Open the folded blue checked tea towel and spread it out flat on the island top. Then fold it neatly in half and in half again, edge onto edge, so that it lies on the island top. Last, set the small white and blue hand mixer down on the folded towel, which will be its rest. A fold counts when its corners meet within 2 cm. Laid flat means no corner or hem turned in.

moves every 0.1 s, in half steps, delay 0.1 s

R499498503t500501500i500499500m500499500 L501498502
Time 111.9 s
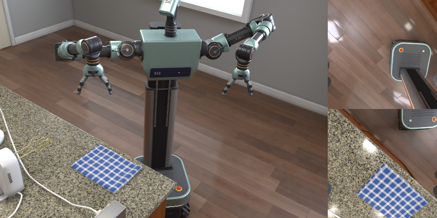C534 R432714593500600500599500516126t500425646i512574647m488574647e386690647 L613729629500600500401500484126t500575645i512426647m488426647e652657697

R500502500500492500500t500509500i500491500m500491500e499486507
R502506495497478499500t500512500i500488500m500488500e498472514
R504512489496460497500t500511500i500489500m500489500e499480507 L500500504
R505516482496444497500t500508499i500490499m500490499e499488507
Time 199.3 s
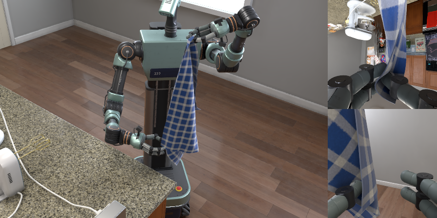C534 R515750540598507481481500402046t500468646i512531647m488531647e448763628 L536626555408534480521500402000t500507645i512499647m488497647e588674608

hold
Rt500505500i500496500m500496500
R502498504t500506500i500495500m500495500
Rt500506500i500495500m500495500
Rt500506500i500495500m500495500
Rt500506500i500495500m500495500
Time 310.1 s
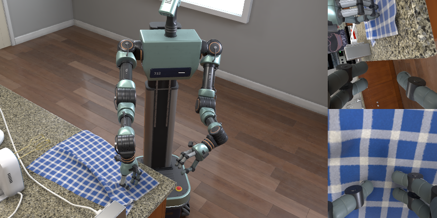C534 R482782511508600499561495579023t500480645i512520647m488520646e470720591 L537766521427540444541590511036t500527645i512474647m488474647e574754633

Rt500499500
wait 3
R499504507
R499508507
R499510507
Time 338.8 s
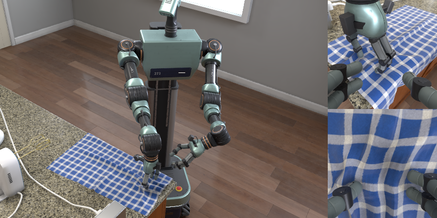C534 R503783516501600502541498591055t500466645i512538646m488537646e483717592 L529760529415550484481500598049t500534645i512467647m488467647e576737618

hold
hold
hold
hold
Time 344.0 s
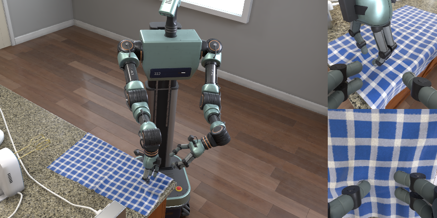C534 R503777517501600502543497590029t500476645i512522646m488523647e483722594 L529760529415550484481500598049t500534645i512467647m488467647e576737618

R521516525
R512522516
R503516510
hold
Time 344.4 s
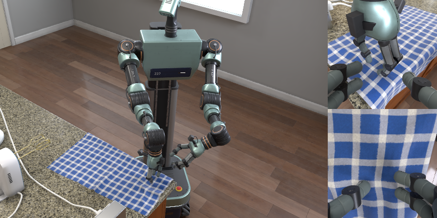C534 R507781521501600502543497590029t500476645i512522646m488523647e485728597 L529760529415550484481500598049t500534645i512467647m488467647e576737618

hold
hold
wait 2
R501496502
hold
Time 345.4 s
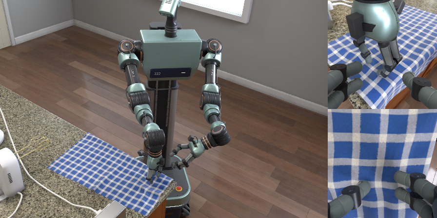C534 R507781521501600502543497590029t500476645i512522646m488523647e485728597 L529760529415550484481500598049t500534645i512467647m488467647e576737618

R498508505
R498508505
R500508504
R500510504
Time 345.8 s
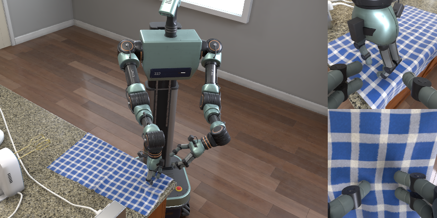C534 R507783521501600502543498590029t500477645i512522646m488523647e485729597 L529760529415550484481500598049t500534645i512467647m488467647e576737618

R500498504
hold
hold
hold
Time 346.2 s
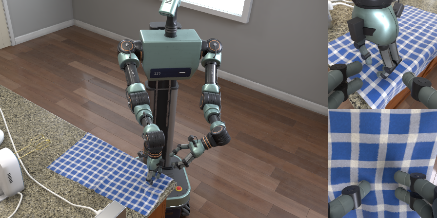C534 R507783521501600502543497590029t500477645i512523646m488523647e485728597 L529760529415550484481500598049t500534645i512467647m488467647e576737618

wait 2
Rt500499500
R500502504
R500506504
Rt500499501
hold
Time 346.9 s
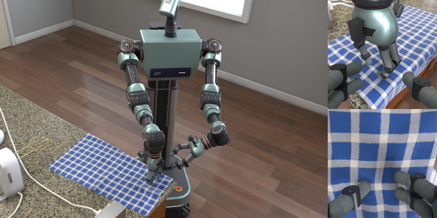C534 R507783521501600502543498590029t500476645i512522646m488523646e485728597 L529760529415550484481500598049t500534645i512467647m488467647e576737618

Rt500499501
Ri500501500
hold
Rt500498501
Rt500504500i500496500m500495500
hold
R500506504t500505500i500496500m500495500
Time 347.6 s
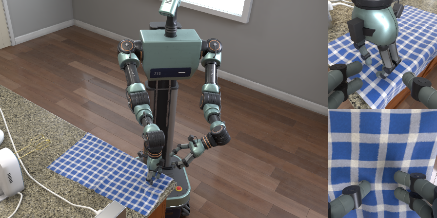C534 R507783521501600502543498590027t500477646i512521646m488521647e485728597 L529760529415550484481500598049t500534645i512467647m488467647e576737618

Rt500505500i500496500m500495500
Rt500505500i500495500m500495500
Rt500506500m500495500
Rt500506500i500495500m500495500
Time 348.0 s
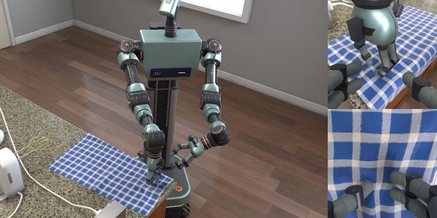C534 R506783520501600501543498590019t500480646i512516646m488516647e485728597 L529760529415550484481500598049t500534645i512467647m488467647e576737618

Rt500506500i500495500m500494500
Rt500507499i500495500m500494500
Rt500507499i500495500m500494500
R502506508t500507499i500495500m500494499
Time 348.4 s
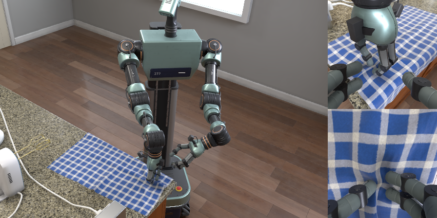C534 R507783520501600501543498590009t500485646i512511647m488510647e485728597 L529760529415550484481500598049t500534645i512467647m488467647e576737618

Rt500506500i500495500m500494500
Rt500505500i500495500m500495500
Rt500506500i500495500m500495500
Rt500506500i500494500m500495500
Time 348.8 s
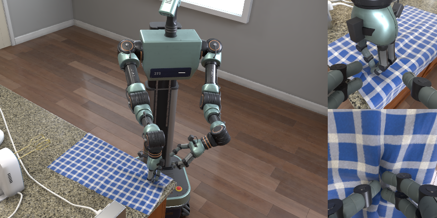C534 R507783521501600502543498590000t500489646i512507647m488505647e485728597 L529760529415550484481500598049t500534645i512467647m488467647e576737618

Rt500507499i500494499
R499508507t500506497i500496498m500495498
Rt500511495i500492496m500491496
Rt500514494i500490496m500489495
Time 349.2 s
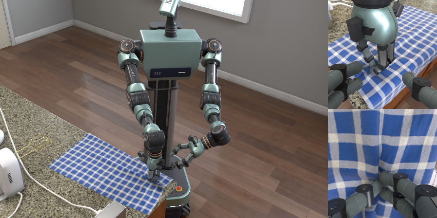C534 R507783521501600502543498590000t500491647i512504647m488503648e485728597 L529760529415550484481500598049t500534645i512467647m488467647e576737618

R498506505t500514494i500490496m500489495
hold
hold
hold
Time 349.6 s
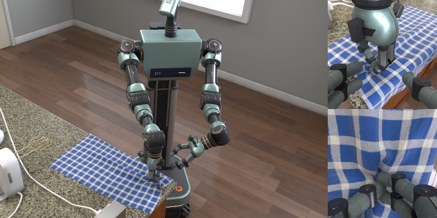C534 R507783521501600502543498590000t500496645i512501646m488500646e485728597 L529760529415550484481500598049t500534645i512467647m488467647e576737618

hold
hold
hold
hold
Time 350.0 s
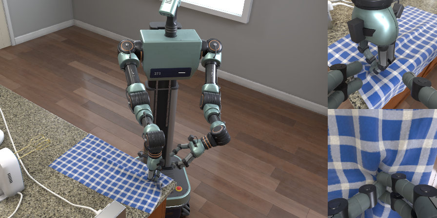C534 R507783521501600502543498590000t500496645i512501646m488500646e485728597 L529760529415550484481500598049t500534645i512467647m488467647e576737618

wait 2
R495504503
R487506504502500499500
R479506503
R477506502504500500500
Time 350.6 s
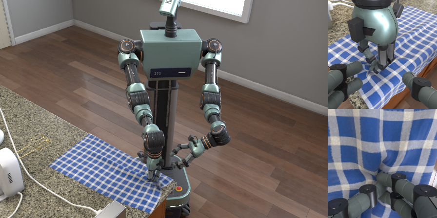C534 R506783521502600502543497590000t500496645i512501646m488500646e485728597 L529760529415550484481500598049t500534645i512467647m488467647e576737618

R475506503
R475506503504500498500
R476508505504500498500
R476508505504500500500
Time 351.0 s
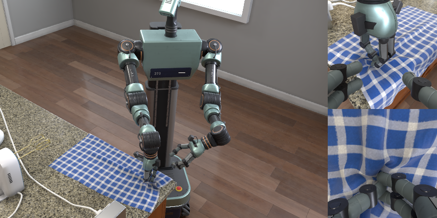C534 R502783521502600504543495590000t500496645i512501646m488500646e482728596 L529760529415550484481500598049t500534645i512467647m488467647e576737618

R476508505504500500500
R475508503
R479508503502500499500
R487508504
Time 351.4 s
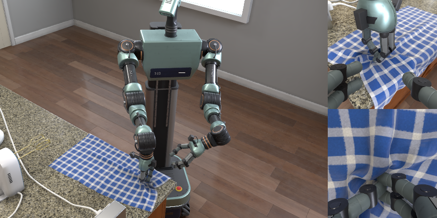C534 R498783521503600506543493590000t500497645i512501646m488500646e480727595 L529760529415550484481500598049t500534645i512467647m488467647e576737618

hold
hold
hold
hold
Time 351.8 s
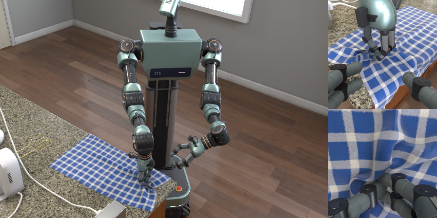C534 R497783520503600507543493590000t500497645i512501646m488499646e479728595 L529760529415550484481500598049t500534645i512467647m488467647e576737618

R497492504i500493497m500493497
R495486504t500500498i500502499m500503499
R497482504t500483501i500513500m500517501
R499480507t500472502i500526501m500531502
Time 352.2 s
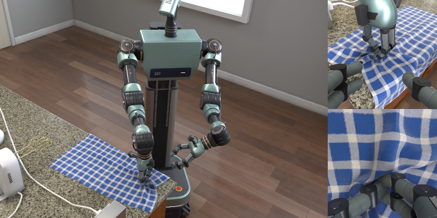C534 R496782520503600507543492590000t500497644i512502646m488500646e479728595 L529760529415550484481500598049t500534645i512467647m488467647e576737618

R503478505t500474502i500523501m500527501
R506480504t500482500i500521500m500520500
R509484500i500512500
R513488500498500501500
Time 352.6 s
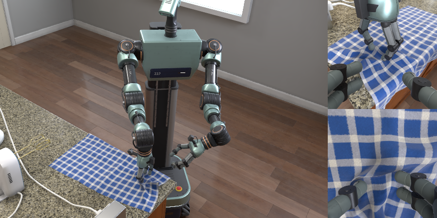C534 R497778521503600507543492590039t500470646i512526647m488527647e479727595 L529760529415550484481500598049t500534645i512467647m488467647e576738618

R515492499
R517494498498500501500
R518494500498500501500
R518496500496500502500
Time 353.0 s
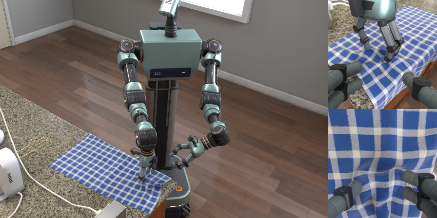C534 R500777519503600506543493590049t500466645i512532647m488532647e481724594 L529760529415550484481500598049t500534645i512467647m488467647e576737618

R517496498
R515496499
R516494501498500501500
R518494500496500502500
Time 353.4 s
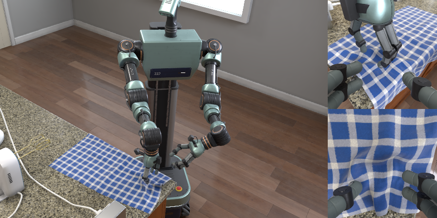C534 R504776518502600505543495590050t500466645i512533647m488532647e483722593 L529760529415550484481500598049t500534645i512467647m488467647e576737618

R518496500
R514496502498500501500
R508496503
hold
